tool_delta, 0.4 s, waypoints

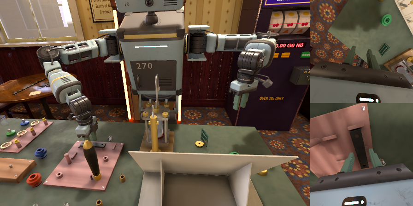R -336 545 635, 2 100 1, 12 -1 99, 44. L 366 385 658, 0 100 0, -90 0 -43, 34. Base. Camera 1346, -2 47 88, 100 5 0

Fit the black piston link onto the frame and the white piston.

R500500508500500500500 L500500500
